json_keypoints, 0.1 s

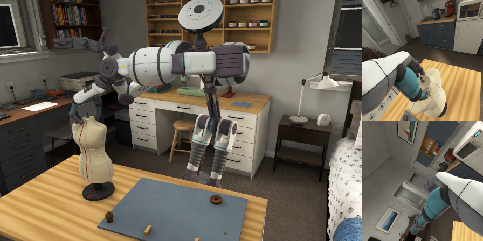R 604 -449 673, 87 49 6, 49 -87 2, 119, tips 21 -14 152, 30 130 154, 6 130 155. L 759 -136 382, -11 -22 -97, -88 47 -1, 48, tips 22 -22 153, 30 -92 154, 6 -89 155. Camera 1344 821 754, -74 -57 -35, -60 80 -2
{"right": {"points": [499.3, -508.2, 666.7, 569.6, -388.9, 672.0, 637.7, -510.0, 674.8], "thumb": [21.3, -13.6, 151.9], "index": [29.9, 129.6, 153.6], "middle": [5.8, 130.3, 154.5]}, "left": {"points": [771.9, -109.9, 498.0, 728.8, -120.4, 381.5, 788.3, -152.4, 382.0], "thumb": [22.1, -22.4, 153.4], "index": [30.0, -91.7, 154.5], "middle": [5.8, -88.9, 154.9]}}

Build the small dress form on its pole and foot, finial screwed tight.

{"right": {"points": [498.9, -508.3, 666.7, 569.3, -389.0, 672.1, 637.3, -510.1, 675.0], "thumb": [21.2, -13.5, 151.9], "index": [30.0, 129.5, 153.6], "middle": [5.7, 130.2, 154.5]}, "left": {"points": [772.6, -109.8, 496.2, 736.1, -123.8, 379.7, 782.7, -148.9, 380.1], "thumb": [24.2, -40.4, 150.3], "index": [29.3, -80.7, 152.5], "middle": [6.4, -83.6, 152.7]}}
